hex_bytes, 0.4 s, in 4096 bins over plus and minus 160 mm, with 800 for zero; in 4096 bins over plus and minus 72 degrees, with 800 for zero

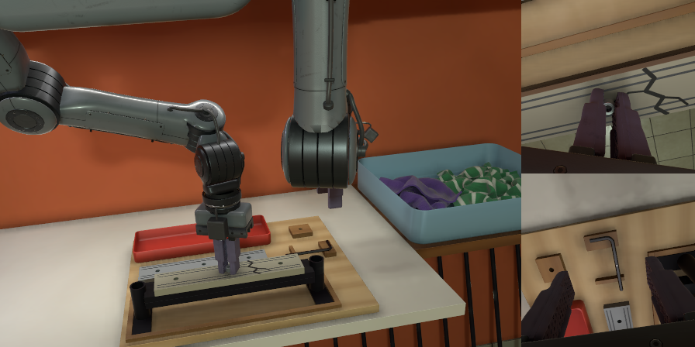R 122 427 967, 0 100 0, 18 0 -98, 72. L -89 486 799, 0 100 0, 97 0 -25, 12. Base. Camera 590, -2 36 93, 100 6 0

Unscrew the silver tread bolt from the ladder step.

8008008008008008003BE7FD8047FE7FF8042DAFF5800800800
